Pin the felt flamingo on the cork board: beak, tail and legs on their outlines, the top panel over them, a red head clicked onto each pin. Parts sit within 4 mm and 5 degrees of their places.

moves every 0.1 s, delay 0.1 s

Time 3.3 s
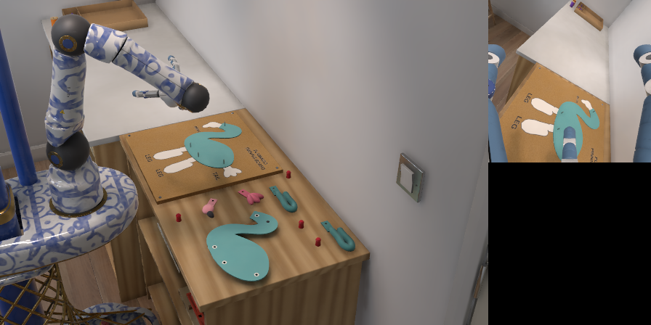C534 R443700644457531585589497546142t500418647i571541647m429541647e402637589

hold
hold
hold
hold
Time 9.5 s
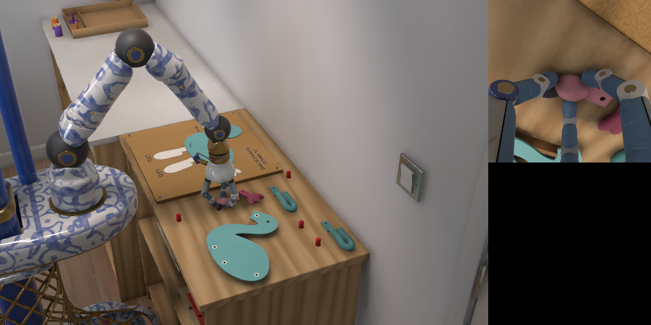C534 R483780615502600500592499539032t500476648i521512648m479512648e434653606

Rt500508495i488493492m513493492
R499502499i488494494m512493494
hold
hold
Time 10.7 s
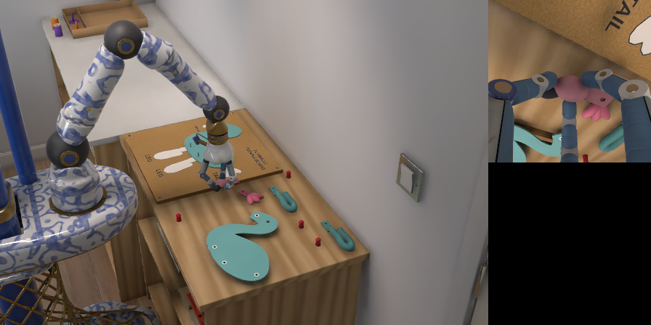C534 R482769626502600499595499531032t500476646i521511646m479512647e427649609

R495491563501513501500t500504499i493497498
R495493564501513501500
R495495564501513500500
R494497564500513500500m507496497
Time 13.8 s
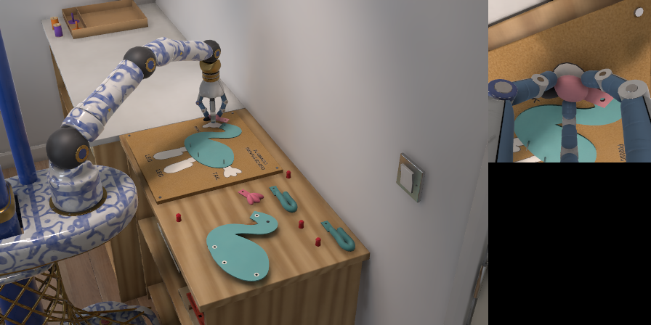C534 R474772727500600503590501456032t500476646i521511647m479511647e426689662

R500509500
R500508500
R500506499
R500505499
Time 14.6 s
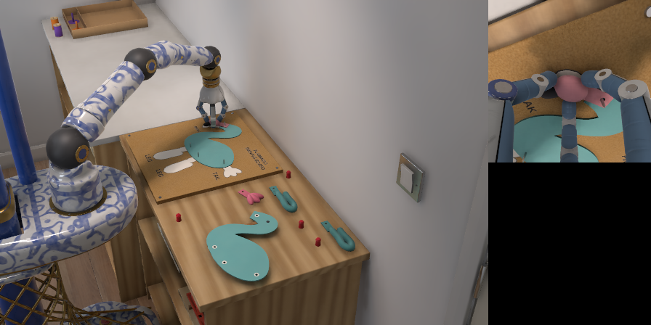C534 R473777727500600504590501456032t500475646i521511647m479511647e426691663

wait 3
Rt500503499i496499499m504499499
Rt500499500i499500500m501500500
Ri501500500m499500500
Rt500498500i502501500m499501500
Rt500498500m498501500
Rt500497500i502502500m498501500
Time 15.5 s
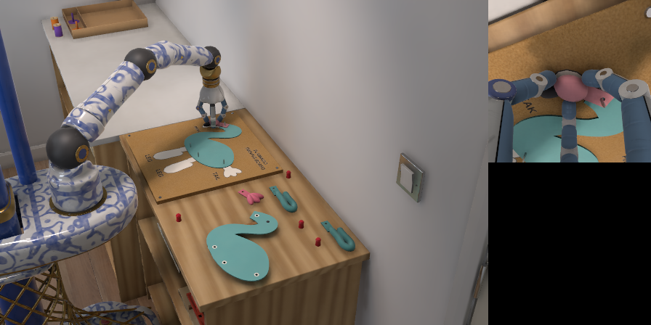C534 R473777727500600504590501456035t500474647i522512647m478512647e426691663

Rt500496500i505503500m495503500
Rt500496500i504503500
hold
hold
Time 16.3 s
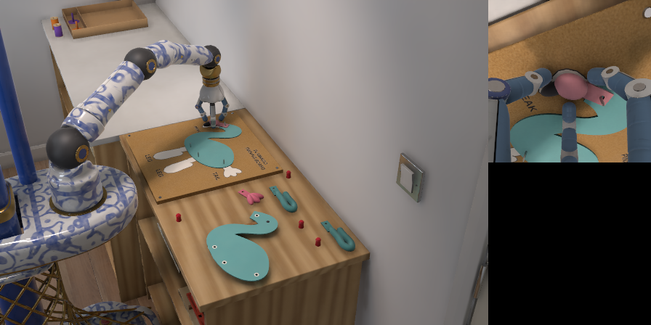C534 R473775727500600504590501456047t500469647i527515647m473515647e426690662

R507472475507497494500t500495500i504503500m496503500
R511478460511495489500
R514484448514493485500
R515489442514492482500
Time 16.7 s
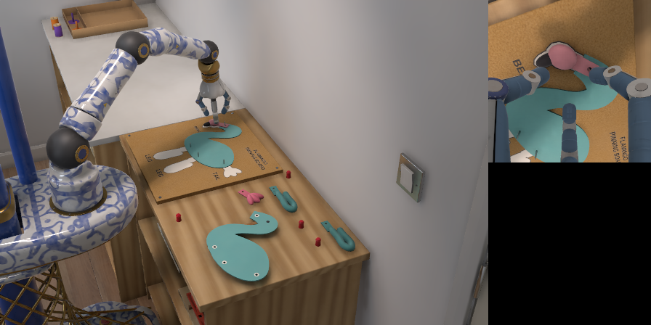C534 R477765718509599514592497460053t500465647i530517647m470517647e422671653

R514493439513492479500
R514497438511492476500
R515499439507493475500
R516500440503494477500
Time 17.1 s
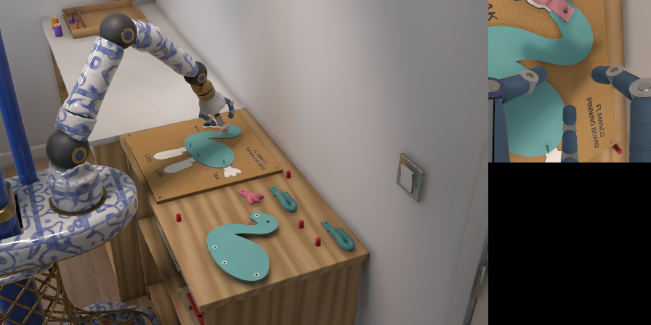C534 R484761694534587535592477469056t500464647i531518647m469518647e419652631

R516501441498495480500
R517502441493495485500
R518502442488495491500
R519503442484496497500
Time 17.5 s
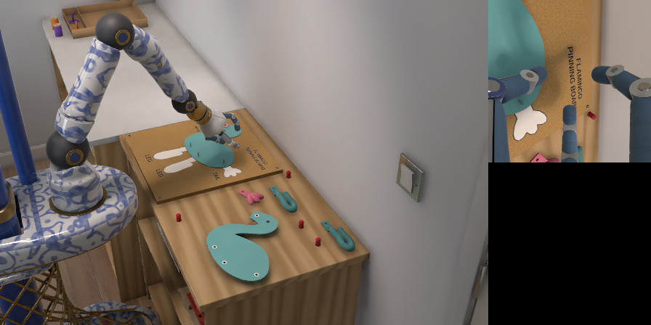C534 R491761670554575538584451477056t500464647i531518647m469518647e420647619

R519504442481495504500
R519506443479494511500
R520507443479494517500
R520509445481493521500e531514466
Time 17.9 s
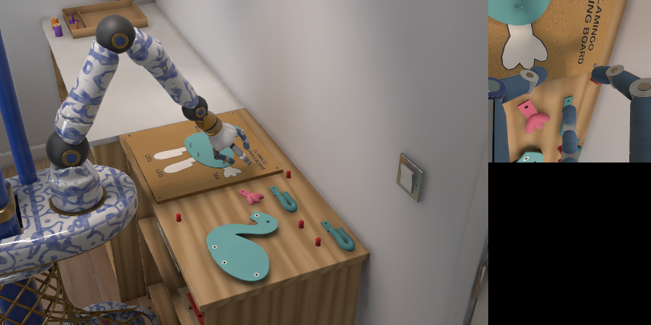C534 R499763646549584523587451497057t500464647i531518647m469518647e423646611

R519511450485492523500
R516513459488491523500
R512513471491492522500
R507510482495494517500
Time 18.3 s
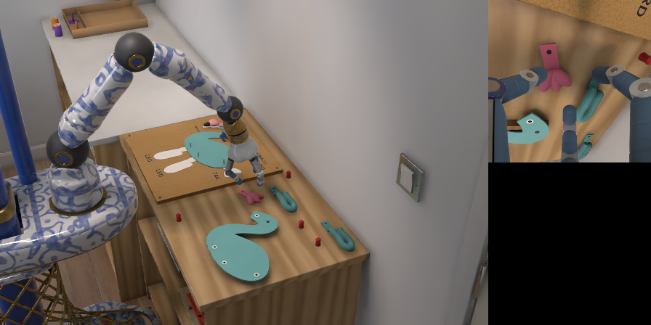C534 R506768624519598505597480516057t500464647i531518647m469518647e437654598

R503507490497497511500
R501504496498499505500
R500501499499500502500
R500500500
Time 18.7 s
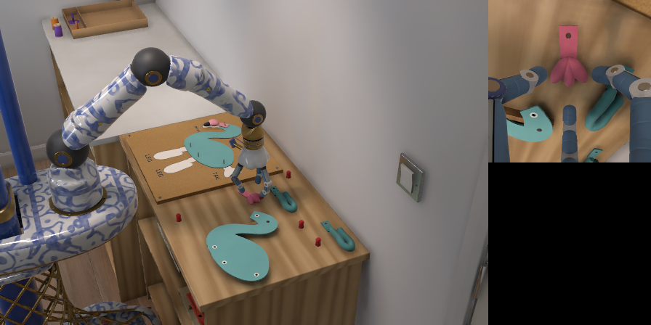C534 R508771619501600500597499522057t500464647i531518647m469518647e445662596

hold
hold
hold
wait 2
R499506500
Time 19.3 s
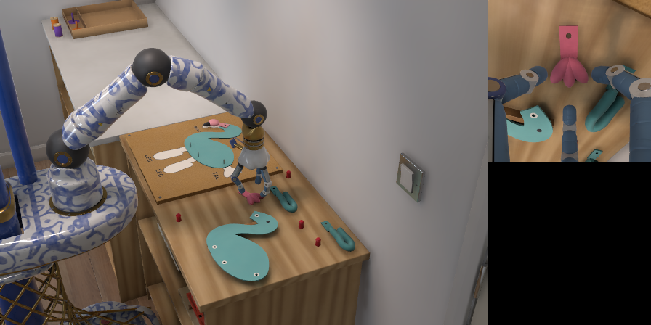C534 R508771619501600500597499522057t500464647i531518647m469518647e445662596

R499512500500499500500
R500515500
R500515500
R500514500
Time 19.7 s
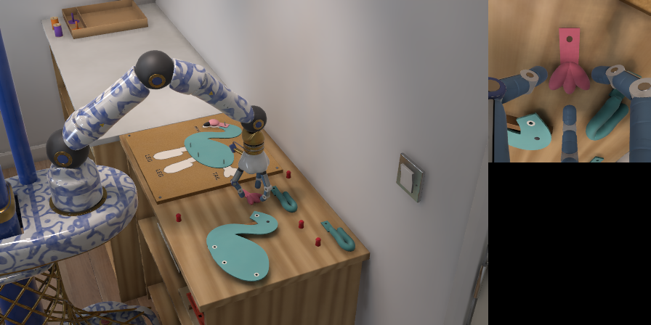C534 R508776619501600500597499523057t500464647i531518647m469518647e447664597

R500511500t500503500i497498500m503498500
R500508500t500508500i492495500m508495500
R500505500t500512500i489493500m511494500
Rt500512500i489493500m511494500
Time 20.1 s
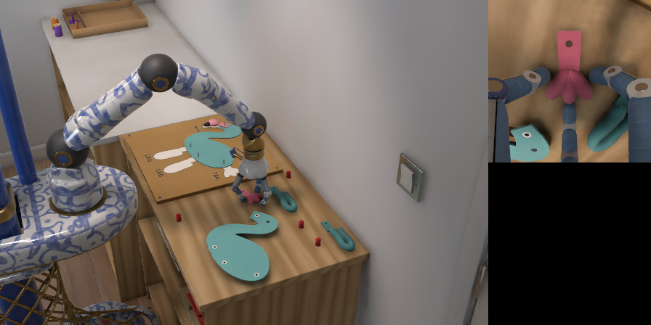C534 R508780619501600500597499523047t500469647i528516647m472516647e449666597

Rt500507500i494496499m506497499
Rt500503498i494497497m506497497
Rt500506496i489494494m511494494
Rt500509496i486492494m514492494
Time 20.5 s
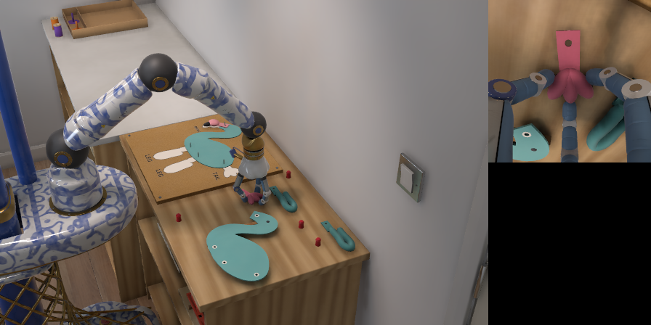C534 R508780619501600500597499523041t500472647i525515647m475515647e448666597

Ri487493495
Rm513493495
Rt500508497
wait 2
R500497500t500507498i489494496m511494496
R500492501500500500500t500506498i490495497m510494497
R500483501m509495497
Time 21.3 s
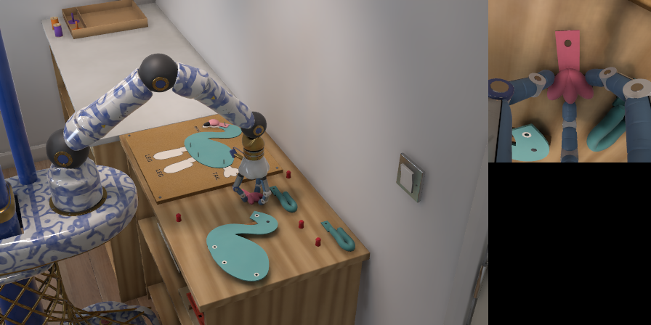C534 R508780619501600500597499523040t500472646i525514646m475514647e449666597

R498476503500501500500t500506498i491496497
R493472512500503500500t500505498
R487472524499505500500m509496497
R481477537499507500500m508496497
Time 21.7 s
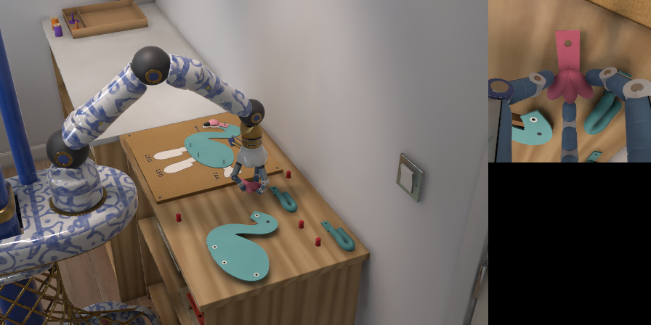C534 R506770622501600500598499520041t500472646i525514647m475514647e444661598

R476485545499508500500
R475494548499509500500i492497497
R476502546499509500500
R480509538500509500500
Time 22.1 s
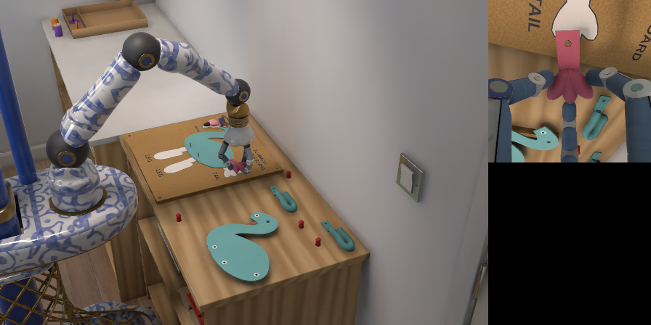C534 R496765641502600498600498509041t500472646i525514647m475514647e438656607

R484512530500508500500e500504515
R490512518500506499500
R495509510500504499500
R498505504
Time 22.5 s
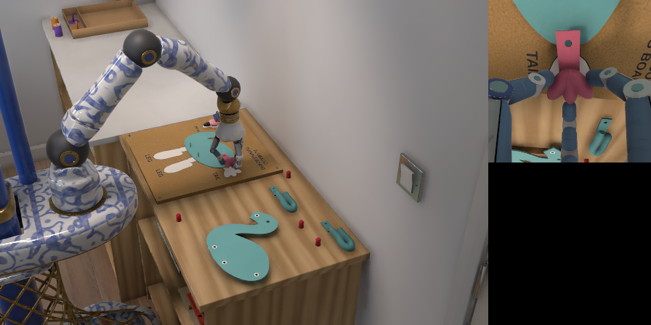C534 R490770651503600497600497498041t500472646i525515646m475514647e437657615

hold
hold
hold
R500501500
R500503500499499500500
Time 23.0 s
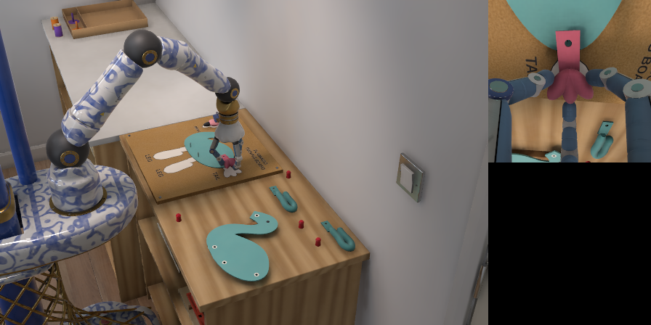C534 R490770652502600497600497497041t500472646i525515646m475514647e437658615

R500506499
R500507500
R500508500
R500509500
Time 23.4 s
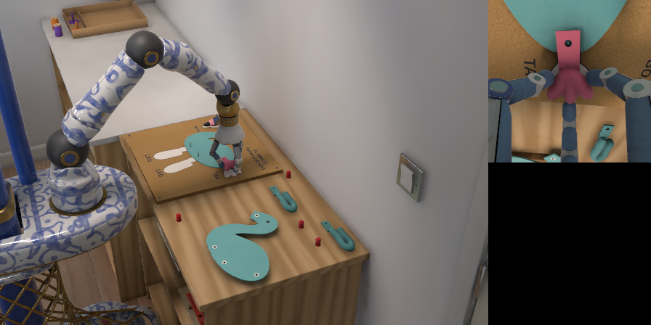C534 R490773652502600497600498498041t500472646i525515646m475514647e438659616

R500508499
R500507499
R500505500
R500503500
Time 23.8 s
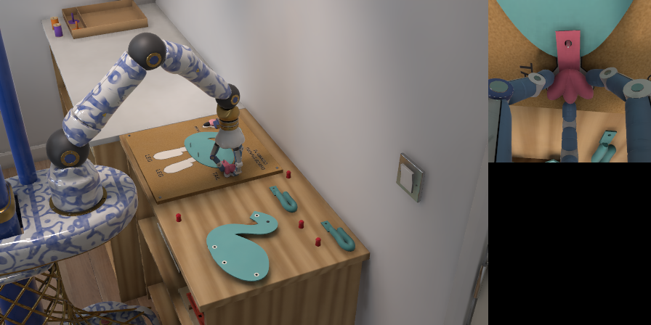C534 R490776652502600497600498498041t500472646i525515646m475514647e439660617

hold
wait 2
Rt500502499i496498499m504498499
Rt500499500i499500500m501500500
Ri501501500m499500500
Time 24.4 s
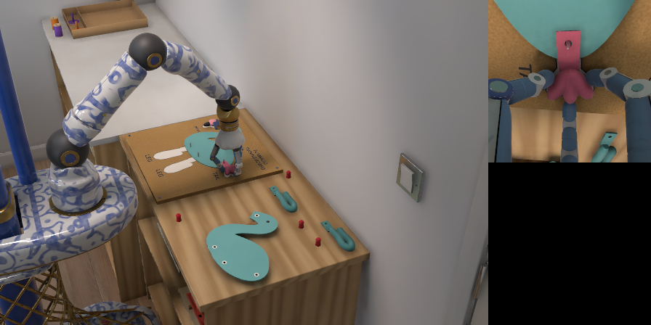C534 R490777652502600497600498498041t500472646i525515646m475514647e440661617

Rt500499500i501501500m499501500
Rt500498500i502501500m498501500
Rt500497500i502501500m498502500
Rt500495500i504502500m496503500
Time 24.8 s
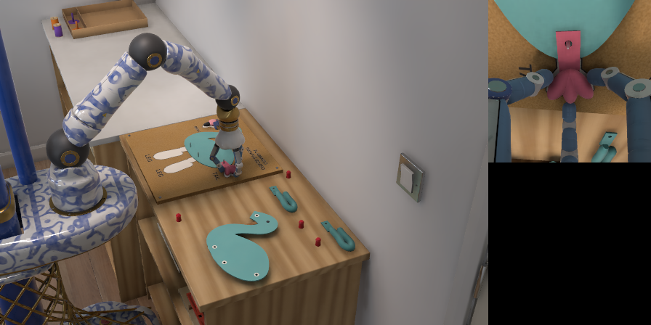C534 R490777652502600497600498498045t500470646i526516647m473515647e440661617

Ri504502500
Rt500497500
hold
R500497500
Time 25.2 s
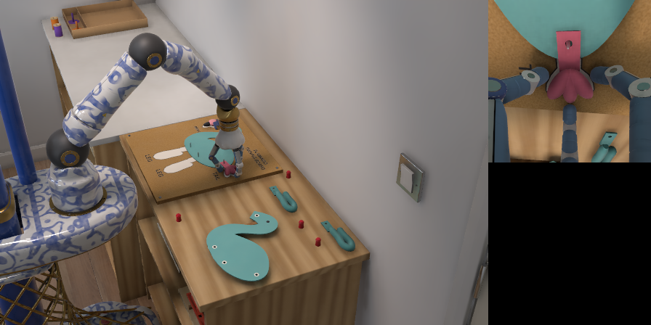C534 R490777652502600497600497498054t500465646i530518647m469518647e440661617

R500491500
R502482497501500499500
R507472492502500496500
R516469482504501491500t500496500i503502500m497501499
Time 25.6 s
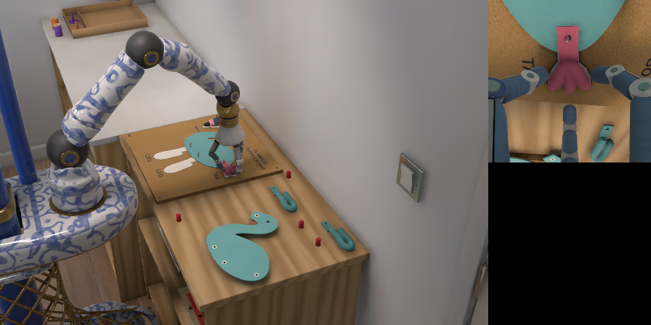C534 R491772651504600498600496498055t500465646i531518647m469518647e438659616

R528474469506502485500
R537483459507503481500
R541490455507503479500t500499500m499501500
R543496454504504482500
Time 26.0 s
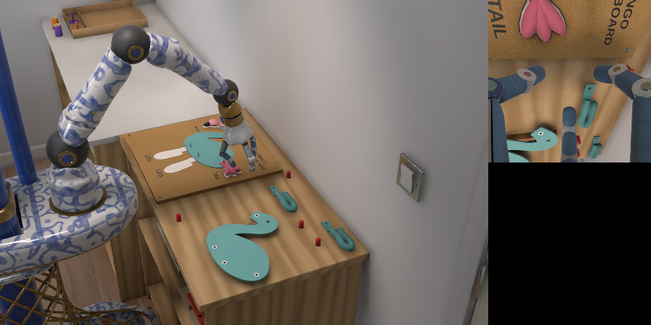C534 R504762638525597506597475494061t500461646i533520647m466519646e432651608

R544501454501504489500
R544507456498504499500
R544511458497504510500
R539515464497504517500
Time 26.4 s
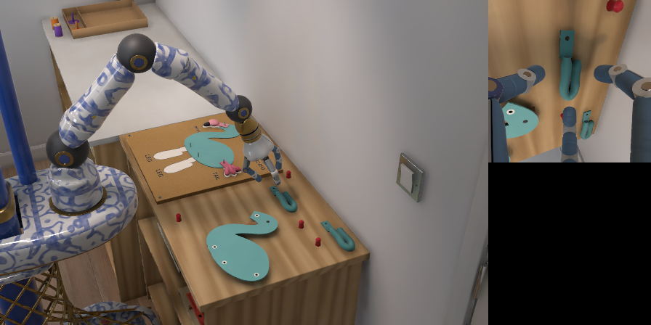C534 R522763620535594505593466489062t500461646i534520647m466519646e436654600

R532518471497504522500
R522517480498503521500
R513513490499502516500
R506508495499502509500
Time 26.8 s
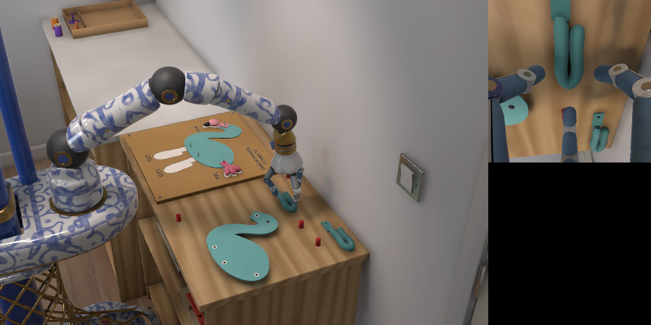C534 R534770609506600501599494484062t500461646i534520647m466519646e454674595

R502504499499501504500
hold
R500499500
hold
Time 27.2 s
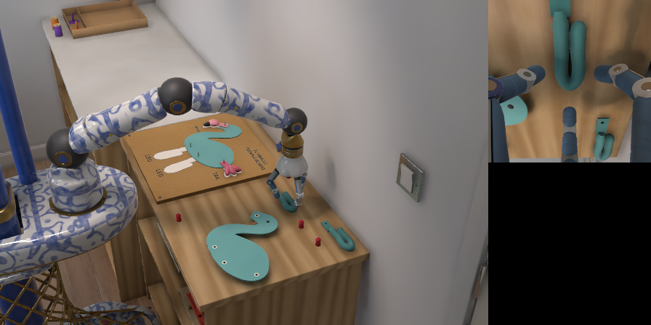C534 R534772608500600500599500483062t500461646i534520647m466519646e459682596

hold
R500506499
R500512499
R500515499
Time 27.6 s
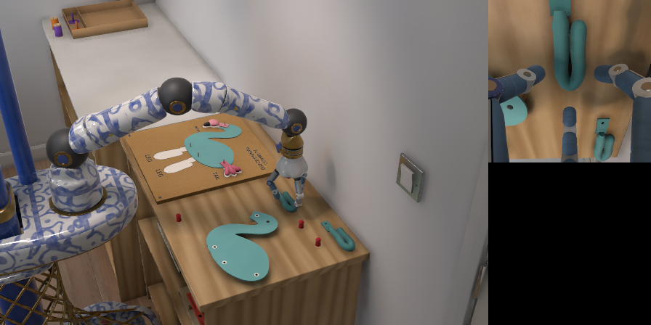C534 R534773608500600500599500483062t500461646i534520647m466519646e459682596

R500514500
R500513500
R500511500t500502500i497498500m502499500
R500508500t500508500i493495500m507496500
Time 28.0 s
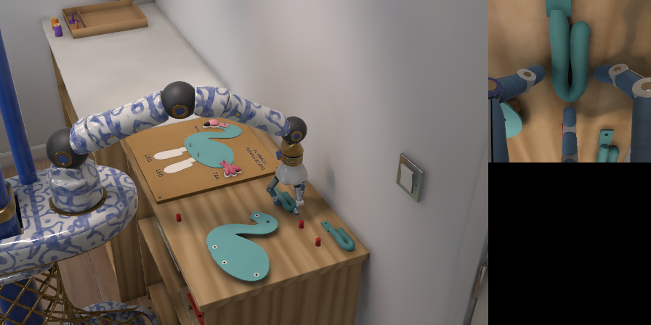C534 R534779608500600500599500483062t500461646i534520647m466519646e460685596

R500505500t500511500i490494500m510494500
Rt500511500i489494500m510494500
Rt500508500i492496500m510494500
Rt500502499i495497498m503498498
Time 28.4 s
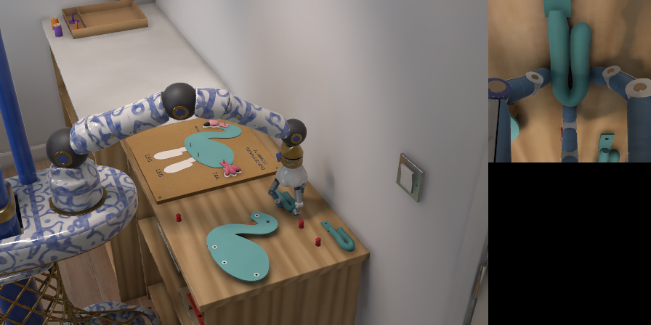C534 R535780608501600500599499483047t500469647i528516648m473516647e461686596

Rt500506497i491495496m508495496
Rt500509496i486492494m511493494
Ri487493495
hold
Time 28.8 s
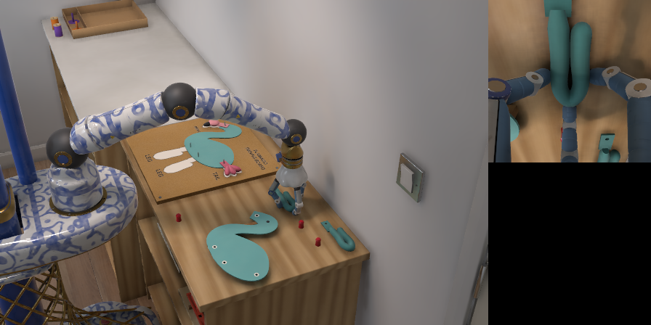C534 R535780608501600500599499483045t500469646i527516646m474515646e461686596

Ri489493496m510495496
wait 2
R500497500t500508498i490493497m509495497
R499491500t500507498i492494497m508496498
R497482502500501500500t500506498m507496498e495489497
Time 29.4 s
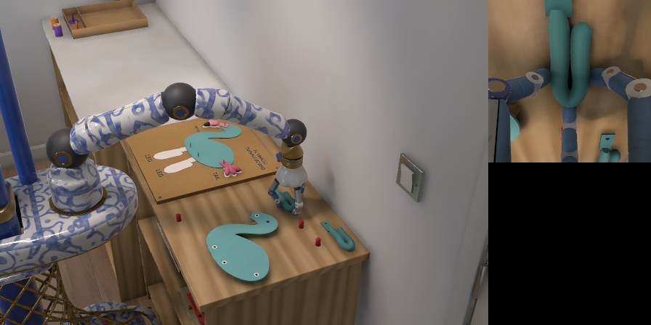C534 R535780608500600500599500483045t500469646i527516646m474515646e461686596

R493476505500503500500i493494497
R482476513500508500500t500506498i493494498m507497498
R469480522500513500500t500506498m506497498
R458484529500517500500i494495498
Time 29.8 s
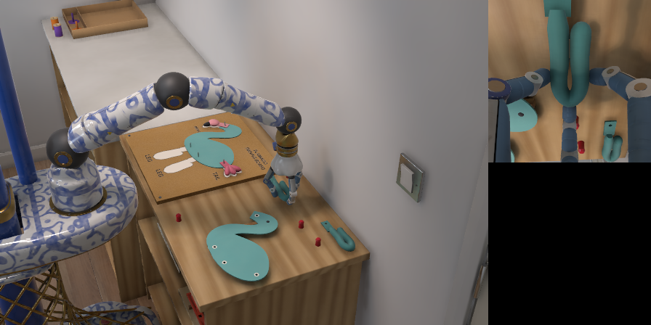C534 R529771612501600500597499476046t500469646i527515646m474515646e457678596

R452487532500520500500
R449490535500521501500
R448492536500521501500
R448494536501521501500
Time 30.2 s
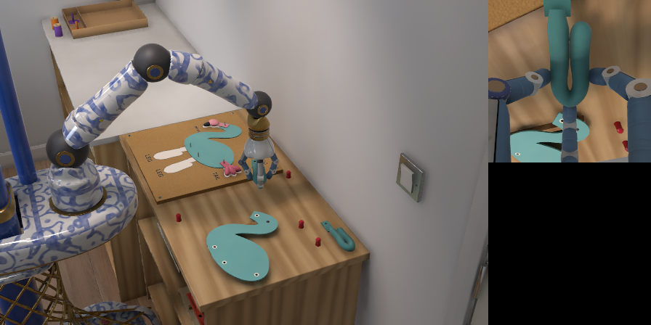C534 R509766625501600499586499450046t500469646i528516647m474515646e445662603

R448496536501522501500m505497499
R448497536500522501500
R448498536500521501500
R448499536500521501500
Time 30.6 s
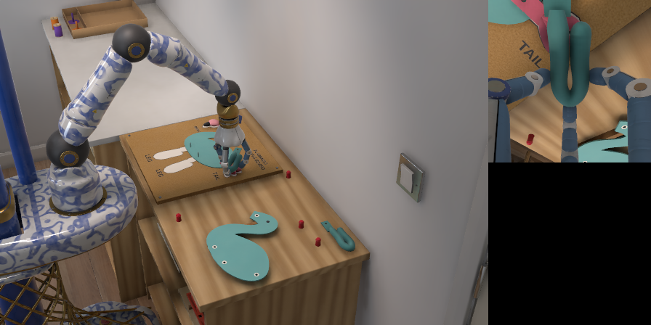C534 R487765640501600500567499426046t500469646i528516647m474515646e431652611

R448500535501521501500
R448501536501521501500e475490512
R448501536500521501500e477492512
R449503536500522501500
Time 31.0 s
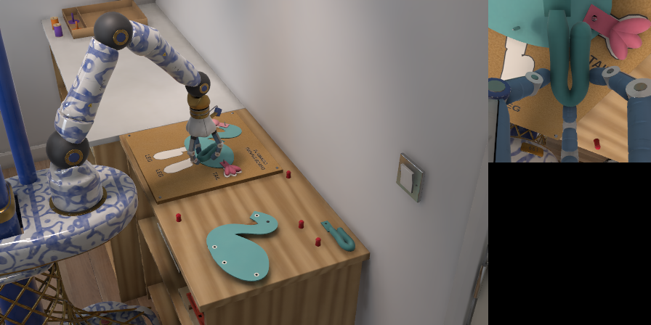C534 R465765654501600500542500409046t500469646i528516647m474515647e419647618

R449504535500522500500
R450505534501521500500
R453506532501521501500
R460508528501521501500
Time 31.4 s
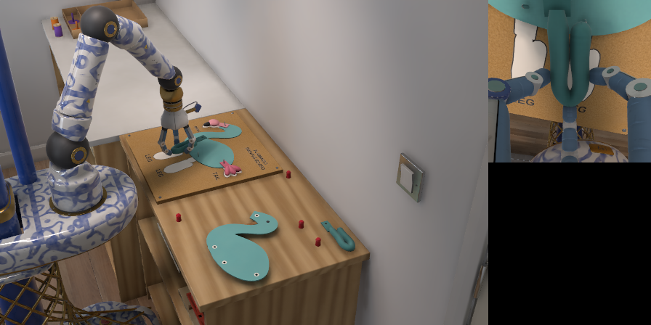C534 R444767669501600501512500401046t500469646i528516647m474515647e410645624

R468508522500519501500
R479507515500515501500
R487506509501510500500
R495503504501505500500
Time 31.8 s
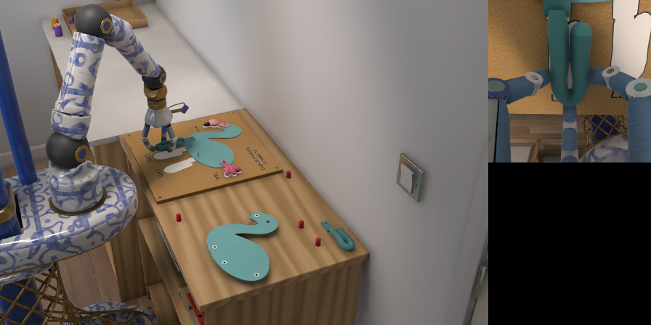C534 R432770677501600500488500401046t500469646i528516647m474515647e405646631

hold
R500500500
hold
hold
R500501500500500501500
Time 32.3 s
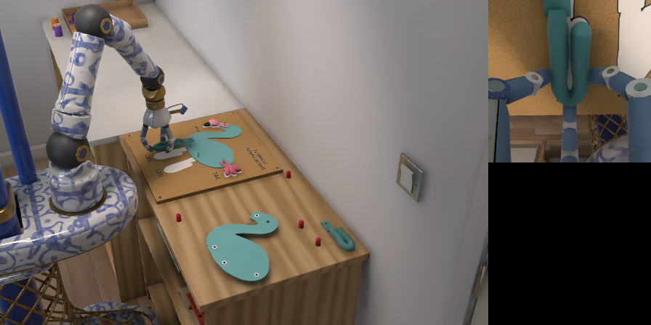C534 R431771677501600501485501401046t500469646i528516647m474515647e404646632

R500502501500501501500
R501505501500501501500
R500507500m505496498
R500509500
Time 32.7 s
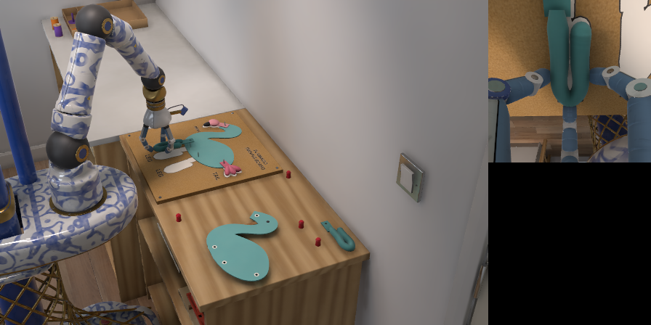C534 R431772678500600501484501401046t500469646i528516647m474515647e405647632

R500509500
R500507500
R500506499
R500505500
